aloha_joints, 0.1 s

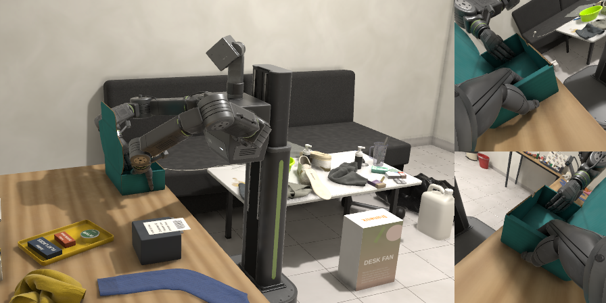R joints 80 45 -82 97 120 -75 -41, 436 -104 800, -29 -3 -96, -7 100 -1, 6, tips 14 29 104, 18 48 105, 4 47 104, -11 52 102, -24 49 91. L joints -56 143 36 102 -16 49 110, 427 124 800, -28 0 -96, -1 100 0, 6, tips 14 -30 104, 17 -48 104, 3 -49 105, -11 -52 102, -24 -49 91. Torso joints 532. Base. Camera 923 1803 1499, -41 -86 -31, -91 42 3
[-0.976, 2.503, 0.635, 1.785, -0.281, 0.863, 1.917, 0.08, 0.014, -0.030, 0.104, 0.017, -0.048, 0.104, 0.003, -0.049, 0.105, -0.011, -0.052, 0.102, -0.024, -0.049, 0.091, 1.400, 0.782, -1.423, 1.700, 2.088, -1.314, -0.708, 0.07, 0.014, 0.029, 0.104, 0.018, 0.048, 0.105, 0.004, 0.047, 0.104, -0.011, 0.052, 0.102, -0.024, 0.049, 0.091, 0.532, 0.000, 0.000, 0.000]

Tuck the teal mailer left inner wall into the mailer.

[-0.908, 2.459, 0.606, 1.892, -0.331, 0.746, 1.918, 0.00, 0.014, -0.040, 0.100, 0.017, -0.045, 0.103, 0.003, -0.048, 0.105, -0.010, -0.051, 0.102, -0.023, -0.049, 0.091, 1.446, 0.843, -1.466, 1.810, 2.043, -1.215, -0.701, 0.00, 0.014, 0.040, 0.101, 0.017, 0.043, 0.104, 0.004, 0.045, 0.103, -0.011, 0.051, 0.102, -0.023, 0.049, 0.091, 0.529, 0.000, 0.000, 0.000]
